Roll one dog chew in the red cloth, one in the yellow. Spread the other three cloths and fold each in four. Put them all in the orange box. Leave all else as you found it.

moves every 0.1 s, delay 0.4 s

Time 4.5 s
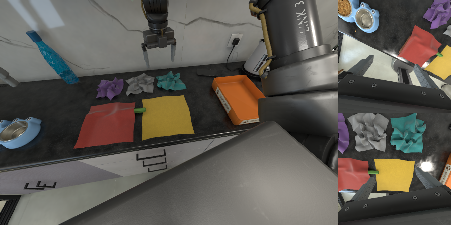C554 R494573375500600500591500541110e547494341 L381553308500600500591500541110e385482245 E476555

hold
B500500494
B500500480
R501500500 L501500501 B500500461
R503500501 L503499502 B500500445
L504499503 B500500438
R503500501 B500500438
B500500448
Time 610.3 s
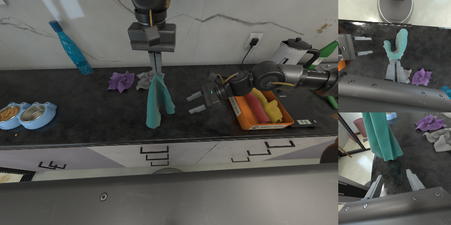C556 R527606333418558496495500600063e638550307 L494559332500600500401500512002e443471289 E497556

hold
hold
hold
hold
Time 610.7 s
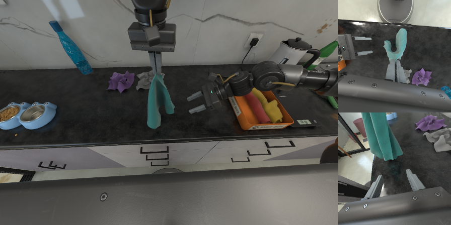C556 R527606333418558496495500600063e639550307 L494559332500600500401500512002e443471289 E497556

hold
hold
hold
hold
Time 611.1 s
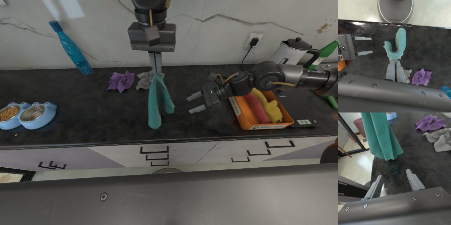C556 R527606333418558496495500600063e639550307 L494559332500600500401500512002e443471289 E497556

hold
hold
hold
hold
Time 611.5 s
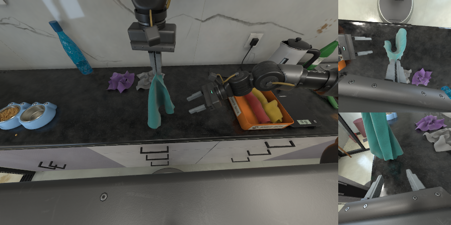C556 R527606333418558496495500600063e639550307 L494559332500600500401500512002e443471289 E497556

R499498503500495499497
R498496505500490497492
R497494508501485496500
R496493509501483496495 L499500500
R496493510500482497500
R496492509500481497494
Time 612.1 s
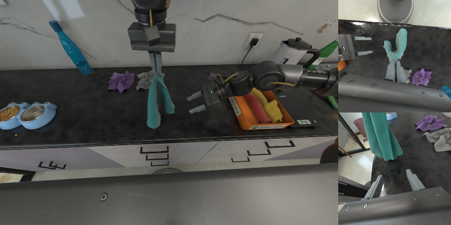C556 R527605334419558493491500600056e636549309 L494559332500600500401500512002e443471289 E497556

R496493508500480498500
R495493507500480498496
R495494506500481499500
R494495504501481499496
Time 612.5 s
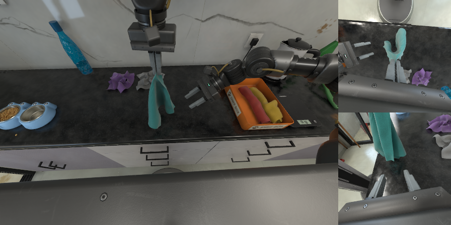C556 R526603337425562476469500595044e627544317 L494559331500600500401500512002e443471289 E497556

R493495501502481499500
R492496499503481499496e462475514
R491497497504480499500e459476513
R489497496504479498497e454475512
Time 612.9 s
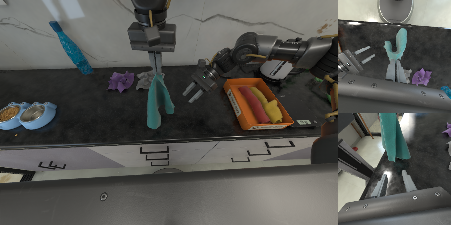C556 R524600340436563457445501583036e614537325 L494559331500600500401500512002e443471289 E497556

R487497495503479497500
R487498495503480497497
R487498495502481498500
R488498495501482499500
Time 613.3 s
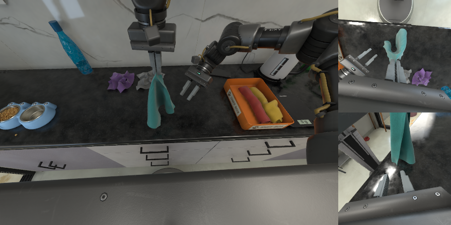C556 R521599340450566444425498566029e598528331 L494559331500600500401500512002e443470289 E497556

R490498496500484499500
R492499497499488499500
R496500498500493499500
R499500499500497500497
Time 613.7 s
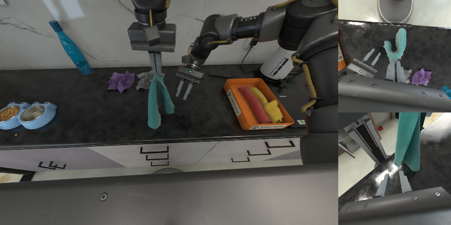C556 R516598338468569435410499543026e578521333 L494559331500600500401500512002e443471289 E497556

R501500499500499500497
R501500500500500500497
R500500500500501500497
R499500500500501500497
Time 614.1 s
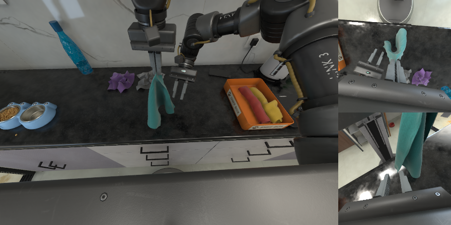C556 R513597337478569431405500530026e569518333 L494559331501600500401500512002e444471289 E497556

hold
hold
hold
hold
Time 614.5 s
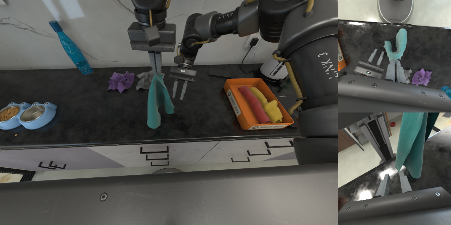C556 R513597337478569431405500530023e569518333 L494559331500600500401500512002e443471289 E497556

hold
R497502499500500500505
R495506498
R492509496
R492511494
R492512491
R494514488
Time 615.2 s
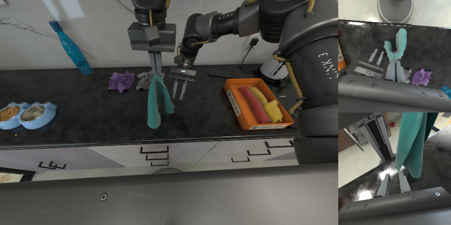C556 R513598337478569431405500530028e568519333 L494559331500600500401500512002e443471289 E497556

R495513487
R496512487
R496511489
R497508491
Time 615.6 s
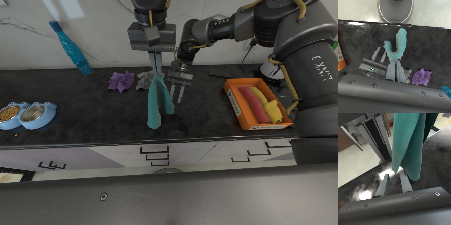C556 R510602334478569431405500530028e568523334 L494559331500600500401500512002e443471289 E497556

R498505495
hold
hold
R500500500500500500472
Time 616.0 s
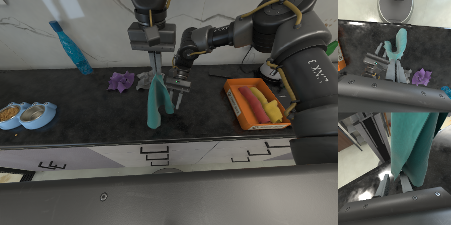C556 R508607329478569431405500530028e570526335 L494559331500600500401500512002e443471289 E497556

hold
hold
hold
hold
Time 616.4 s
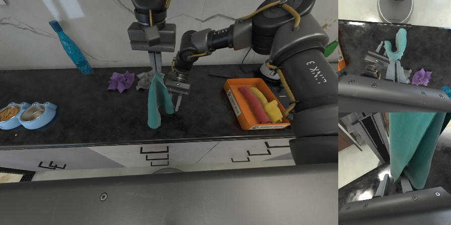C556 R508608328478569431405500530028e570527335 L494559331500600500401500512002e443471289 E497556

hold
hold
hold
hold
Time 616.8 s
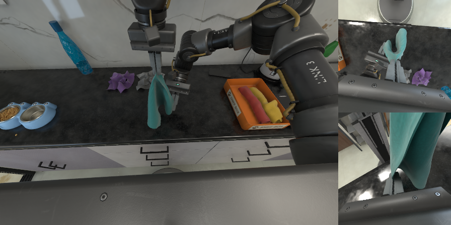C556 R508608328478569431405500530002e570527335 L494559331500600500401500512002e443471289 E497556

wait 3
R504495500503502498500
R508491501505505495500 L499499499
R512486501508508493500 L498499499500499499500
R514485501509510493500 L498499498500498498500
R514483501510511493500 L498499498500498498500
R515483502509512492500 L497499498500498498500
